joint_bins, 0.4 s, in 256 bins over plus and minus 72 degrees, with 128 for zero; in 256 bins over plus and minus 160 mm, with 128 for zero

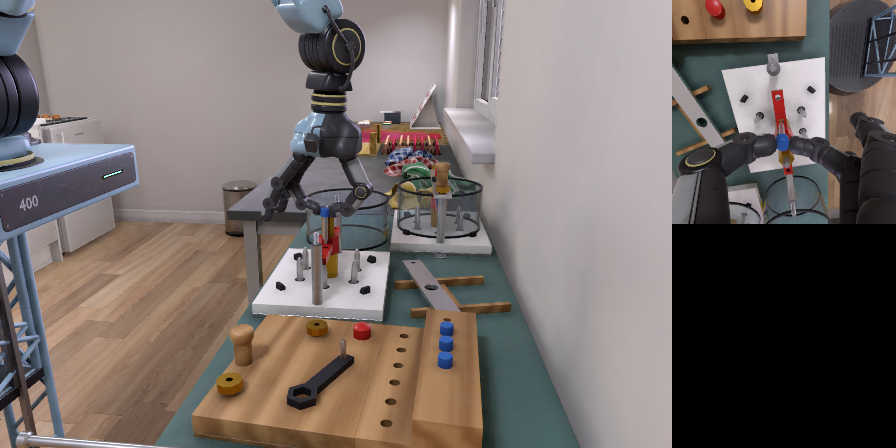R joints 12 31 39 122 -28 39 -127, 548 185 154, -6 1 -100, -99 13 6, 12, tips 0 -20 157, 30 95 176, 0 15 160, -30 96 176. Torso joints 528. Camera 731 -689 406, -18 94 -29, 98 18 -1

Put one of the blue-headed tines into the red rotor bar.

128 129 128 128 127 127 128 0 128 128 128 128 128 128 128 128 128 128 128 128 128
